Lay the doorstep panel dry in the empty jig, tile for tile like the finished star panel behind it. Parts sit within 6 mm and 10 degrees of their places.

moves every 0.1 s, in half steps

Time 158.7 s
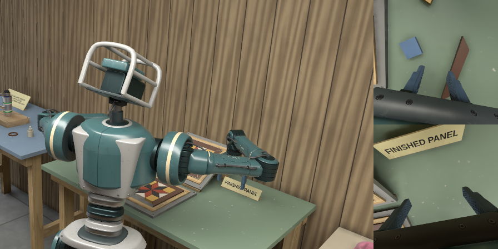C518 R566704679500600500579500438110e584651605 L429713734500600500422500562048e365654694

L455518564e503496502
L474522540
L487522520
hold
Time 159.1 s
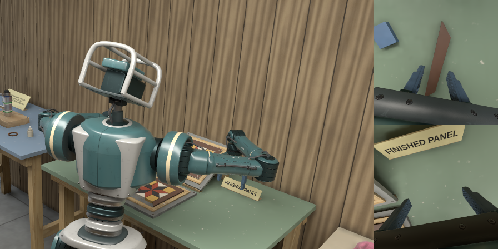C518 R566704679500600500579500438110e584651605 L423717743500600500422500562048e366654694

L500504500
hold
hold
L500520500499500502490
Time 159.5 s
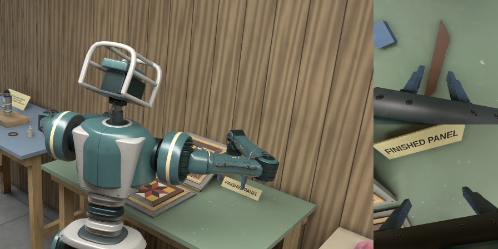C518 R566704679500600500579500438110e584651605 L423717743500600500422500562048e366654694

L500538500
L500534500500500500500
L500516500501500498485
L498506499
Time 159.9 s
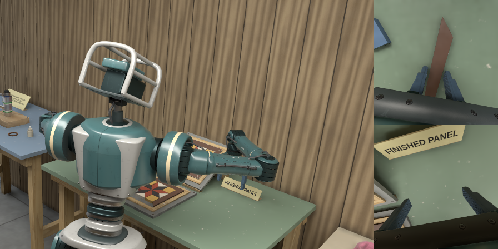C518 R566704679500600500579500438110e584651605 L423723743500600500422500562030e367657694

L500502500
hold
L500498500
L500486500502500501497
L502470497502502501500
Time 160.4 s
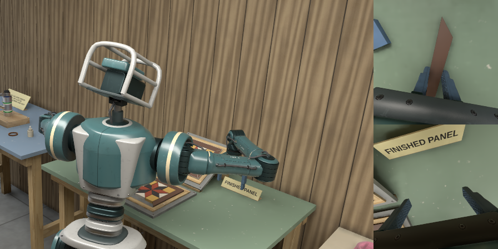C518 R566704679500600500579500438110e584651605 L422723743499600500422499562026e367656694

L514452478500512500500
L530444452498528499500
L544458428500542500500
L553480409500552500500
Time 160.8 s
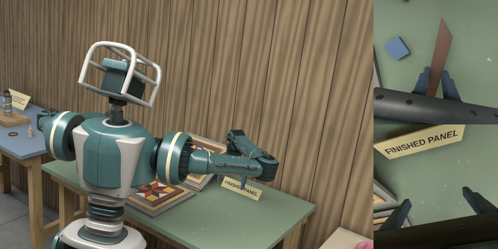C518 R566704679500600500579500438110e584651605 L428713734500600501435499576026e365653694

L557492400499558502500
L559498399497558500500
L557500400498558499500
L557500400498558499500
